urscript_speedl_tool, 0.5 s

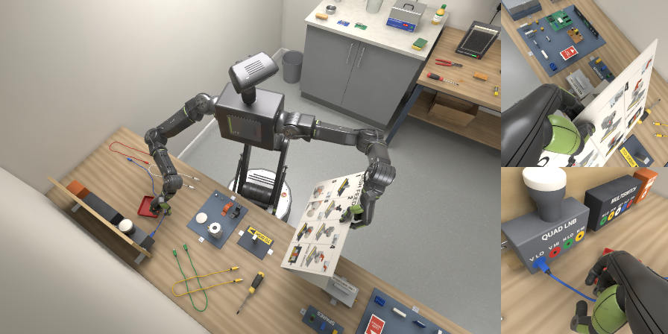R -502 1268 520, 5 89 -45, -98 12 14, 14, tips 17 27 106, 18 67 107, 6 43 74, -10 40 66, -22 39 60. L 280 961 363, -70 72 2, -49 -50 71, 0, tips 20 -45 120, 22 -58 124, 5 -53 122, -10 -44 56, -22 -42 51. Base. Camera 1364, -5 85 53, 100 5 0

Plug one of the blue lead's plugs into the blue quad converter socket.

speedl(in_tool([-0.018, -0.015, -0.012, -0.11, 0.22, -0.62]), a=5) # right
rq_move(219) # right
set_thumb([0.000, 0.000, 0.000]) # right
set_index([0.000, 0.000, 0.000]) # right
set_middle([0.000, 0.000, 0.000]) # right
set_ring([0.000, 0.000, 0.000]) # right
set_little([0.000, 0.000, 0.000]) # right
speedl(in_tool([0.000, 0.001, 0.000, 0.00, 0.00, 0.00]), a=5) # left
rq_move(255) # left
set_thumb([0.000, 0.000, 0.000]) # left
set_index([0.000, 0.000, 0.000]) # left
set_middle([0.000, 0.000, 0.000]) # left
set_ring([0.000, 0.000, 0.000]) # left
set_little([0.000, 0.000, 0.000]) # left
set_base([0.000, 0.000, 0.000])
